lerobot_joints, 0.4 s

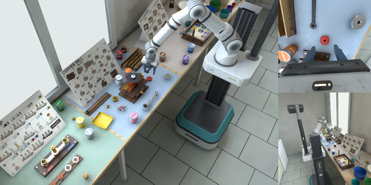R joints 47 42 101 0 36 118, 430 -403 89, 0 0 -100, -26 97 0, 58. Torso joints 595. Base. Camera 1478 266 1410, -50 -37 -78, -59 81 0
{"j1.pos": 47.3, "j2.pos": 42.0, "j3.pos": 101.5, "j4.pos": -0.3, "j5.pos": 36.3, "j6.pos": 118.0, "grip.pos": 53, "t1.pos": 595.0, "forward.pos": 0.0, "left.pos": 0.0, "turn_left.pos": 0.0}

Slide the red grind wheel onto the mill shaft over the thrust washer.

{"j1.pos": 47.7, "j2.pos": 46.6, "j3.pos": 101.4, "j4.pos": 0.6, "j5.pos": 31.9, "j6.pos": 116.9, "grip.pos": 53, "t1.pos": 595.0, "forward.pos": 0.1, "left.pos": 0.0, "turn_left.pos": 0.0}
